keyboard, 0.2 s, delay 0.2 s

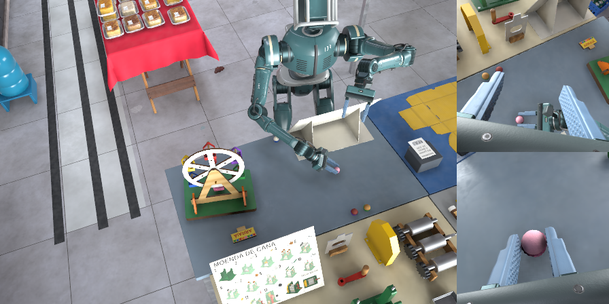R 387 1594 1082, 80 55 -23, -28 0 -96, 30. L 406 1207 1069, -29 68 -68, -92 0 39, 68. Base. Camera 1631, -7 79 61, 100 9 0

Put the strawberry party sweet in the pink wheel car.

R> a44 r7 s2 e1 l4 x1
